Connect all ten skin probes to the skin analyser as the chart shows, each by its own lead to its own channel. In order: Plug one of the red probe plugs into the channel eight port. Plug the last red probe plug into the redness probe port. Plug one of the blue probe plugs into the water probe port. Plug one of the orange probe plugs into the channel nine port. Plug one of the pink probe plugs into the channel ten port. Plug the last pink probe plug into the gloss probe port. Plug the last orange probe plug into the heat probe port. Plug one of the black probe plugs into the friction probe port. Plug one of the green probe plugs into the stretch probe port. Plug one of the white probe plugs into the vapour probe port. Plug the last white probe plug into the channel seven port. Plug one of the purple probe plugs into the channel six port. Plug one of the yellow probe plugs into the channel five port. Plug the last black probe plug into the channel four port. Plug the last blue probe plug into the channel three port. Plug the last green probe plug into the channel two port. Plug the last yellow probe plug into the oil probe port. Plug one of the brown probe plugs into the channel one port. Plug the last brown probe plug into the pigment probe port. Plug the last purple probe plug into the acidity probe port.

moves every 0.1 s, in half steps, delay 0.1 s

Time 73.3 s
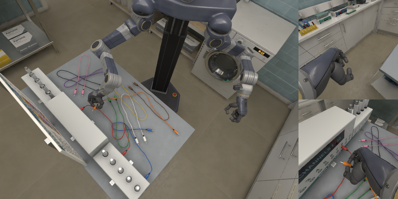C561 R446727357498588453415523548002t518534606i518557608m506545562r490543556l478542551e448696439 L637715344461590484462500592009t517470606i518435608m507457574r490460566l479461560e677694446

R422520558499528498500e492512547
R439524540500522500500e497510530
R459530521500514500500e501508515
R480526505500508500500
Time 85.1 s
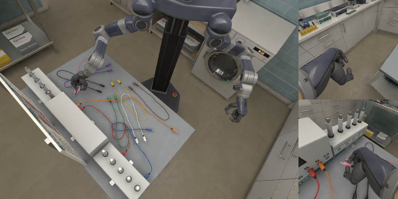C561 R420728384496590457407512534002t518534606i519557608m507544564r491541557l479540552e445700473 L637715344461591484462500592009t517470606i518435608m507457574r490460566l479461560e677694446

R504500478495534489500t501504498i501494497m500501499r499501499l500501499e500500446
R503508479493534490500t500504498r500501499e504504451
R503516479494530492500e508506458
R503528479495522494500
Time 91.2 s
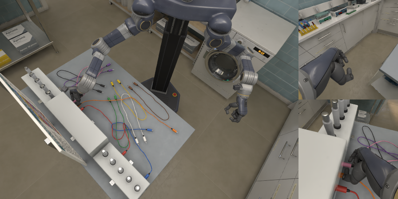C561 R414736367483588455438526574013t518526607i518565608m507544574r490540566l479539559e448699445 L637715344461591484462500592009t517470606i518435608m507457574r490460566l479461560e678694446

R497472515501496502500t500501500
R495464525502490504500t500502499e485486523
R490466534504482504500t500502499
R489476537505474506500
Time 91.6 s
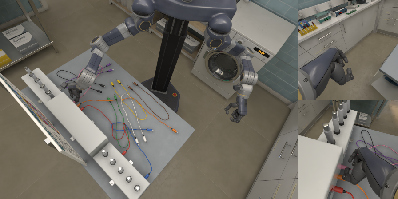C561 R413730370484588455434524571012t518528606i518564608m507544574r490540566l479539560e446698448 L637715344461591484462500592009t517470606i518435608m507457574r490460566l479461560e678694446

R490488539505468506500
R489496539506468508500
R490498541506468508500
R490498543506466508500e499502568
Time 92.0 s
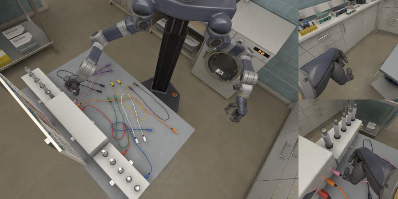C561 R411728380491590456416516552011t518529606i518564608m507544574r490540566l479539560e444699463 L637715344461591484462500592009t517470606i518435608m507457574r490460566l479461560e677694446

R489498544505464509500e501500573
R488498542503466510500e507502571
R490500541503468510500e512502568
R491500540503468510500
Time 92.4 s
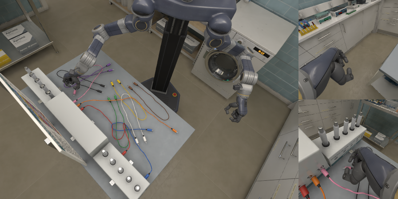C561 R408728389495590457405508529011t518529606i518564608m507544574r490540566l479539560e445699479 L637715344461590484462500592009t517470606i518435608m507457574r490460566l479461560e678694446

R490504539503468510500
R490510539500470509500
R492510533499474507500
R496508522500482504500
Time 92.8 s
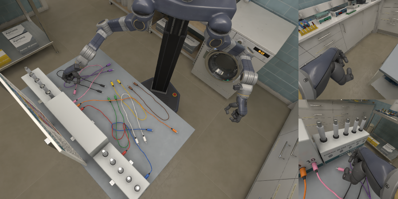C561 R407729396498591458400502509011t518529606i518564608m507544574r490540566l479539560e449700490 L637715344461591484462500592009t517470606i518435608m507457574r490460566l479461560e677694446

R497506513499492503500
hold
R501500502500500500500
hold
hold
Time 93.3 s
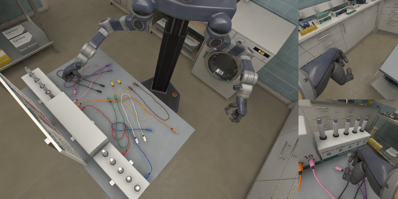C561 R406730398499591458400500503011t518529606i518564608m507544574r490540566l479539560e452701494 L637715344461591484462500592009t517470606i518435608m507457574r490460566l479461560e678694446

R499508498t499498500i499503500
R500518491500498500500e496500493
R502534481i500503500e497506486
R501546475501498502500i500501500e501514479
